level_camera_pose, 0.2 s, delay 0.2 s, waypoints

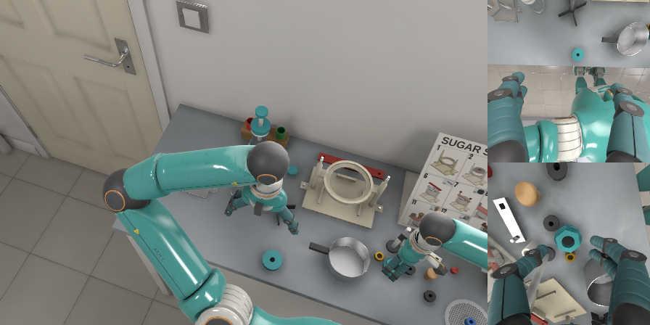R 426 1065 339, -1 100 0, -74 -1 -67, 64, tips 0 -41 146, 12 40 147, -12 40 147. L 49 835 364, 0 100 0, 93 0 -36, 126, tips 0 75 145, 12 -74 147, -12 -74 147. Base. Camera 1977, 1 86 52, 100 -1 0
R606766335499600500426499433064t500500500i500500500m500500500 L512709341500600500593500464126t500500500i500500500m500500500 B500500500

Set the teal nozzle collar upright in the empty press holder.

R607769335500600500426500433064
